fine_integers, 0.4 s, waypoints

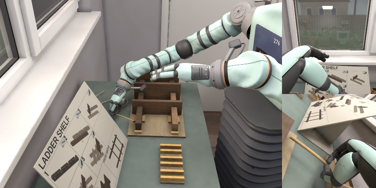R 613 -201 38, 23 15 -96, 64 72 27, 0, tips 15 31 91, 16 45 92, 5 37 53. L 508 194 416, 27 -75 -60, -95 -11 -30, 81, tips 13 10 103, 18 -89 104, 3 -89 105. Base. Camera 722 799 764, -19 -83 -53, -98 22 -1
61259,-20117,3802,10676,27590,3370,0,1504,3083,9122,1566,4476,9238,530,3748,5258,50772,19356,41609,17545,-18161,11541,8060,1270,1026,10333,1784,-8898,10428,341,-8947,10526,0,0,0

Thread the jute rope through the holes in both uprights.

60295,-19016,3624,9875,27507,3091,51,1560,4018,8649,1752,3599,8750,529,3751,5249,50777,19340,41610,17542,-18171,11574,8060,1268,1025,10334,1784,-8896,10429,341,-8945,10527,-4,-9,-5
